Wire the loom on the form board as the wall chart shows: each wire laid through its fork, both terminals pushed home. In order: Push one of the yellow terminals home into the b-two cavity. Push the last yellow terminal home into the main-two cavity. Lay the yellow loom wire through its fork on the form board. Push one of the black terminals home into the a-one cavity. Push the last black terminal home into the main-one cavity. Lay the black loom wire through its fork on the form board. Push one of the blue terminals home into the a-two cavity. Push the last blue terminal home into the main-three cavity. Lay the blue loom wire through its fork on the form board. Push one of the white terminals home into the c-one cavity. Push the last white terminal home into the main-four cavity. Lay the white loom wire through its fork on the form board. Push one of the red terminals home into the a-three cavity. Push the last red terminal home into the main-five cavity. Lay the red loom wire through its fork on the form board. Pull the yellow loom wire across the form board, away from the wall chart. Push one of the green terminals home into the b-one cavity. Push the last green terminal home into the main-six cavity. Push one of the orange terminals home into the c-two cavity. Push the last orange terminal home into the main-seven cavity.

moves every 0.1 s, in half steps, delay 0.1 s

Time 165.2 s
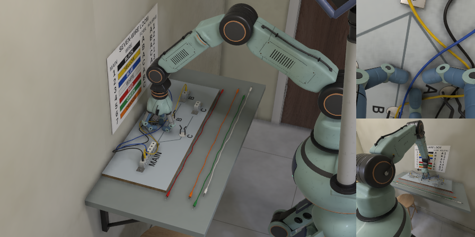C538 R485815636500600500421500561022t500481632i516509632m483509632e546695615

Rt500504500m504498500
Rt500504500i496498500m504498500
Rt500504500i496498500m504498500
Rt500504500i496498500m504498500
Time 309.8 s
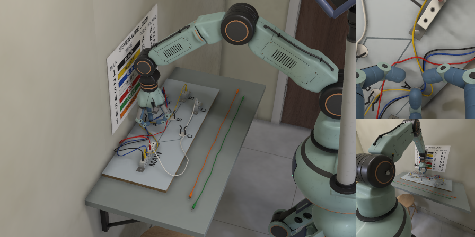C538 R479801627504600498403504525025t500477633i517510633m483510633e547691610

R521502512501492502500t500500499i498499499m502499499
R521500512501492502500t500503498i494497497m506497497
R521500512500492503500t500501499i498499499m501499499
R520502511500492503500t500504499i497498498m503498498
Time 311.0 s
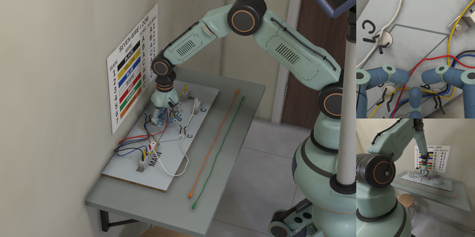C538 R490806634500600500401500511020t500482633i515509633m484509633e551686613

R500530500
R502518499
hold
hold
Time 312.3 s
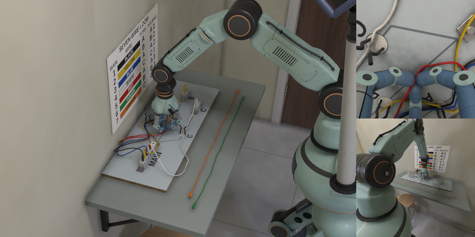C538 R490812633500600500401500510003t500490633i509505634m492505633e549690614

Rt500501499i493496498m502499499
Rt500504497i494496495m505497496
Rt500506495i492495493m507495494
hold
R500496500
R500472503
R499448506
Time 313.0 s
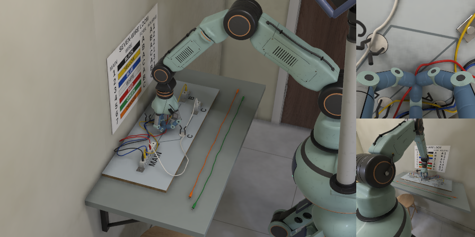C538 R490812633500600500401500510000t500492634i507504635m494504633e549689614

R500438507
R495442506500502503500
R480452502501504509500
R464466498505506514500
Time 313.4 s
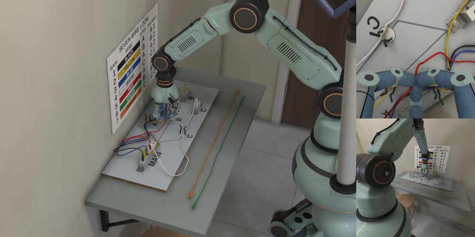C538 R489800635499600500401499511000t500492634i507504634m494504633e554683613

R445484495507510520500
R434500493508512526500t500506497
R438512492507510524500
R448520492504506517500
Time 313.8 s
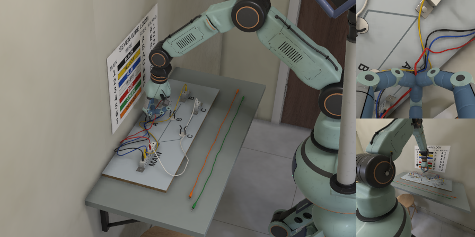C538 R478795634484599505403484518000t500492633i506504634m494504633e554682611

R459530494503502508500
R468534496
R482522495
hold
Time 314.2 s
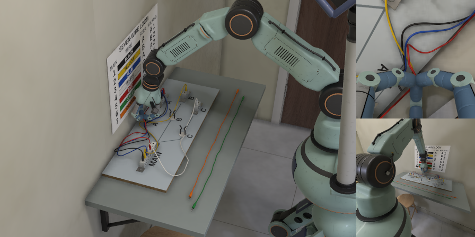C538 R468801633478597508405477520000t500493633i506504634m494504633e549688610

hold
hold
R502508496503490500500
R507518495504482499500m506496496
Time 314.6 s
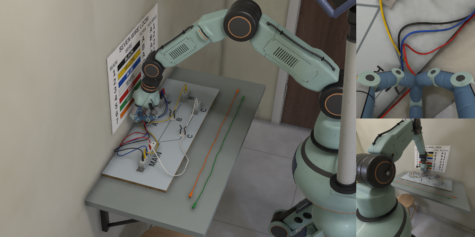C538 R468802633477597508405476520000t500493633i506504634m494504633e548689610

R507526495
R502530496
R499530498
R500530500
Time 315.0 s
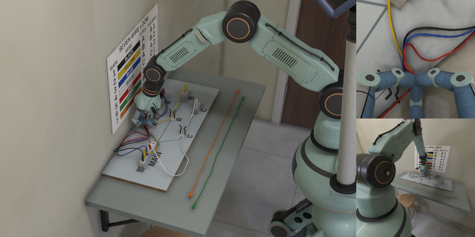C538 R468807633477597508404476512000t500493633i506504634m494504633e547691611

R501526502
R503524500
R502516499
hold
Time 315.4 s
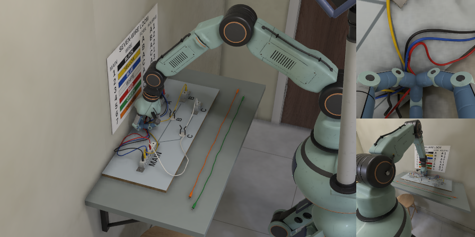C538 R469812634477597508404476512000t500493633i506504634m494504633e546694612

R500504497
hold
hold
hold
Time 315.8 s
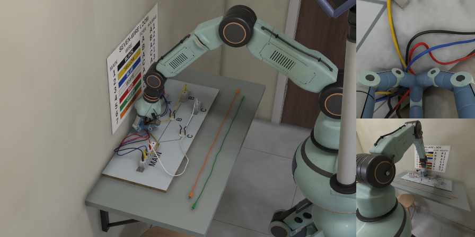C538 R469813634477597508404476512000t500493633i506504634m494504633e545695612

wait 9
R500500497
R500498497t500503498i496497496m504497497
R500498497t500497498i502500497m498500498
R500494497t500492500i507503499m493503500
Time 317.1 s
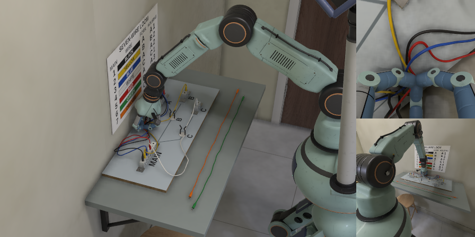C538 R469813634477597508404476512000t500493633i506504634m494504633e545694612

R500484497t500491500i508504499m492504500
R499470496t500492501i507504500m492504500
R497458492t500495500i503502500m496502500
R496456488m499501500
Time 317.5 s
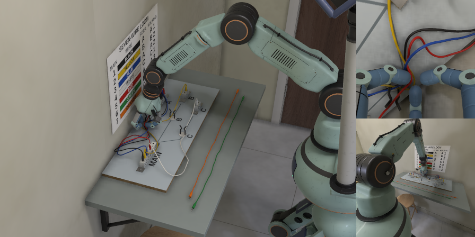C538 R469808633477597508404476512017t500483633i514508632m486508632e547692611

R499472491t500501500
R498490497
hold
Rt500501500
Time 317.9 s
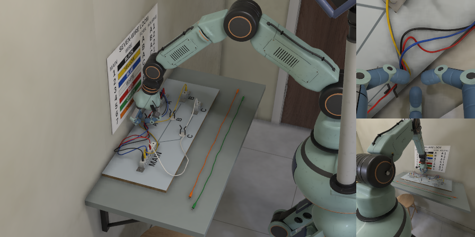C538 R468803631477597508404476512018t500483633i514508632m486508632e548688610

R502500503t500505500i496498501m504498501
R509490516495508493500t500505500m504498500
R513482530491518487500t500505500i496498500m504497500
R516486540491524487500t500505500i495497500m505497500
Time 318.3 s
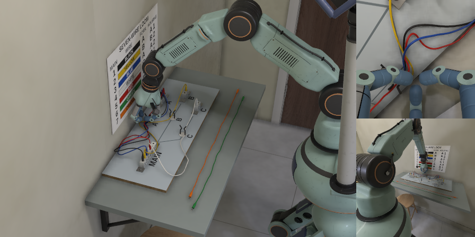C538 R469801634481598506403480516010t500487633i511507633m489507633e549688611

R518492546494526492500t500505500i495497500m504497500
R520496547495526496500t500505500i495497500m505497500
R522500548496526501500i497498499m503498499
R519506545496524501500t500503498i496498497m504498497
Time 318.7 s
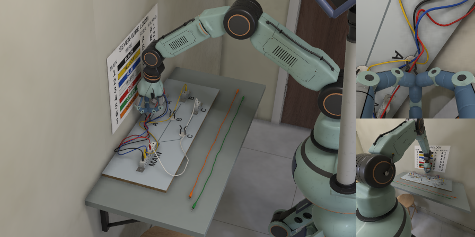C538 R473800644487599504408486536000t500492633i507504634m493504634e549690616

R516512540497520500500i495497497m504497497
R511520534500512500500t500503498
R508526521500506500500t500503498i496497497
R505518511
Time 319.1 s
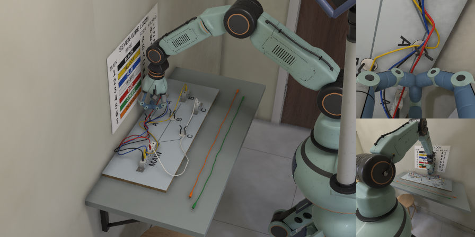C538 R477803652487599504413487547000t500493633i506504634m493504633e550692620

Rt500504497i495497496m506497496
R500500500t500506496i492495494m508496494
Ri491495493m509495493
R500502500
R500510503t500506496
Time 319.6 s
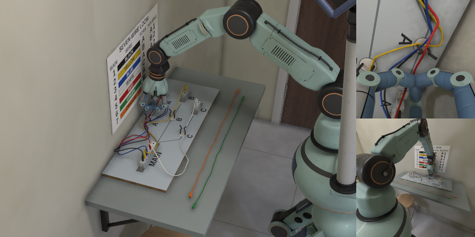C538 R477804653487599504413487548000t500493633i506504633m494504633e550693621

R499518506500502500500
R499520508
R500520507m508495494
R502522506
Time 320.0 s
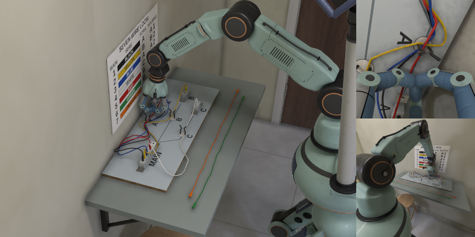C538 R477808654487599505414487549000t500494632i506504633m494504633e549695622

R503522505501502502500
R506518505503506500500
R512514506503512498500
R515508507508520497500
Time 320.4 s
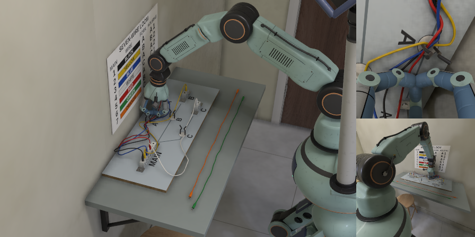C538 R478813656487599506415486552000t500494632i506504633m494504633e548698623

R519504509511524495500
R517502507511524495500
R515500507509520496500
R508492504505512497500
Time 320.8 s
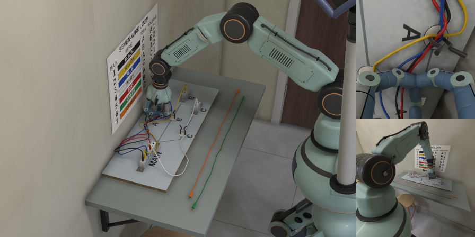C538 R482814658492599515425484564000t500494632i506504633m494504633e548697622

R503482500
R499470498
R498460494
R496450488
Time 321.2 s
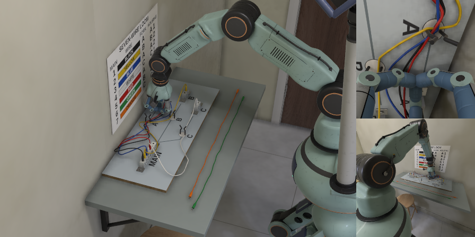C538 R482809658494598516427484567000t500494632i506504633m494504633e549694621

R494448485
R495466489t500504498i494496496m506497496
R498490497t500502499i497498497m504498498
Rm503498498
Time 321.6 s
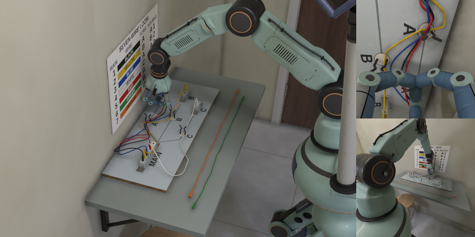C538 R481800655494598516427484567000t500493633i506504633m494504633e551689618

R500500500t500502498i497498497
R500498493498502501500m503498497
R499494464492510499500
R497492433482518495500
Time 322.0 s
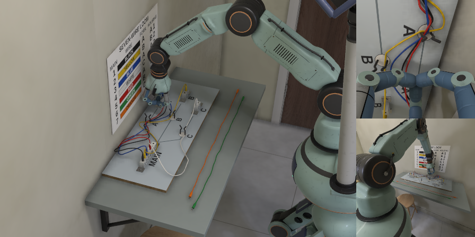C538 R481800654494599515428485568000t500493632i506504633m493504633e551689618

R496498417482518495500t500502499
R494504411488518496500i497498497m503499498
R494510411491518497500
R495516413491516497500
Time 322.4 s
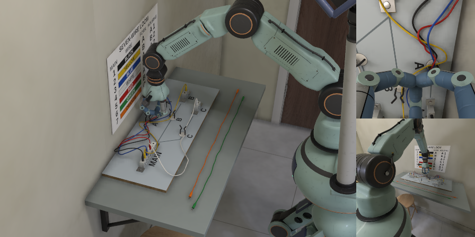C538 R481800635498600505439495579000t500493632i506504633m493504633e550687613

R497526429493512497500
R496534452494508499500
R497544475
R500548493
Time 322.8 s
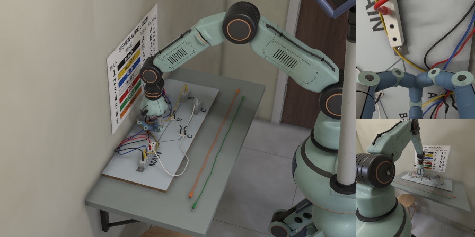C538 R480806621500600500445500584000t500493632i507504633m493504633e547689607

R500544500
R501532502
R501516502
Rt500502498i495497497m504498497
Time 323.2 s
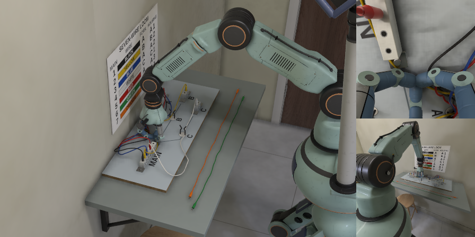C538 R480814621500600500445500584000t500493632i507504633m494504632e544695608

R500502500t500504497i493496495m507496495
Rt500505497i492495494m508495495
Rt500505497
Rt500506497i492495494
R502502499
R512504496
R524504493t500505497
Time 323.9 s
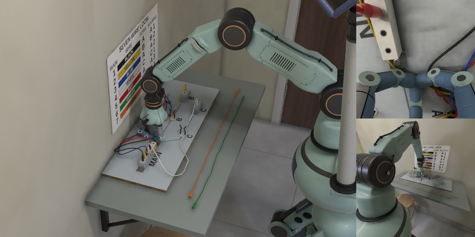C538 R480814621500600500445500584000t500494632i506504633m494504632e544695608

R530502491m507495495
R532504490
R530504487
R531504481
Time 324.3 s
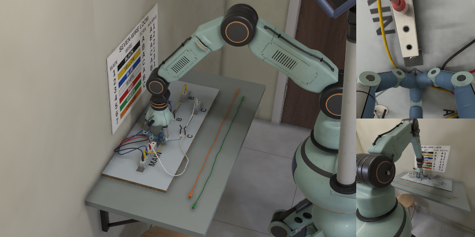C538 R486814619499600500445500584000t500494632i506504633m495504632e546691607

R530504477
R527502476
R522494480
R516482484
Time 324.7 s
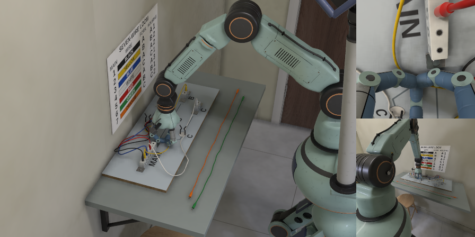C538 R492814615499600500445500584000t500494632i506504633m495504632e548687605

R507462493
R503446498
R500432500
R500430500
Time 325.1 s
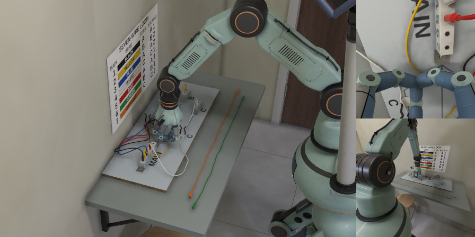C538 R494807613500600500445500584000t500494632i506504633m494504633e552680603

R500456500
R500486500
Rt500503498i494496496m505496496
Rt500501499i497497498m502498498
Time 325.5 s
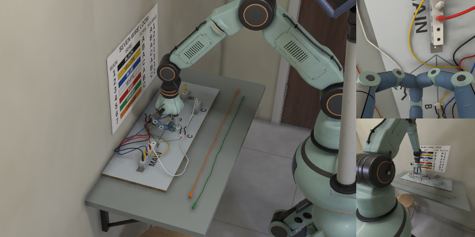C538 R494797613500600500445500584000t500494632i506504633m494504633e557675603

R501496502t500501499
R511472512500504500500t500498499i500499498m500500498
R526448526500510500500t500493500i505503499m494504499
R547454550500526500500t500489501i509505499m491506500
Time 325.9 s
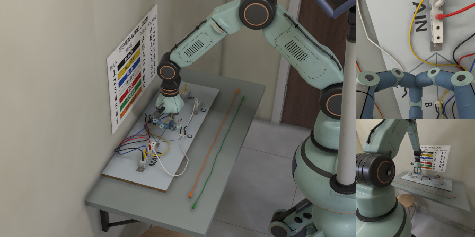C538 R495794614500600500446500584000t500492632i507504633m493504633e558673603

R565474569500548500500t500491501
R575490579500570500500
R579498582500584497500t500499500m498500501
R579500582500588497500m499499500
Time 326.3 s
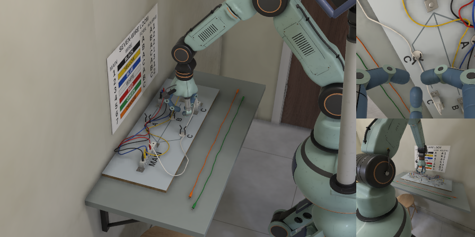C538 R508787628499600500478500598019t500482633i515508632m485510633e568666608

R577500583502590499500
R579500582502590499500
R580500583502590499500
R579500582502588499500
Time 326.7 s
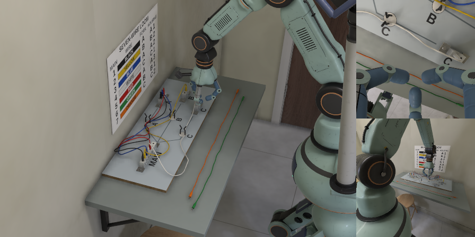C538 R526788647499600500546501589020t500482633i516509632m484509633e576662615

R579500582500590497500
R577500583500590497500
R577502583502590499500
R579502582502588499500
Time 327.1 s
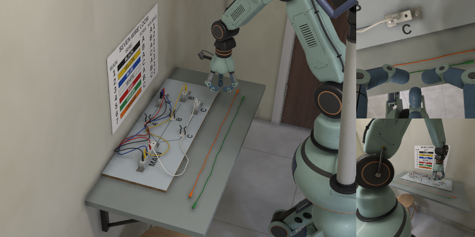C538 R543787665499600499592501539020t500482633i516509632m484509633e583661622

R577508578502582499500
R568528572500566497500
R559552564500546497500
R548580552502524499500
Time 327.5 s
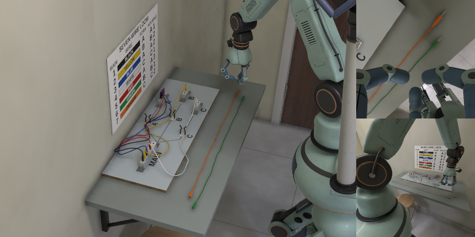C538 R559790682499600499598500479020t500482633i516509632m484509633e588664632

R539592541
R522560524
R507520507
R500502500
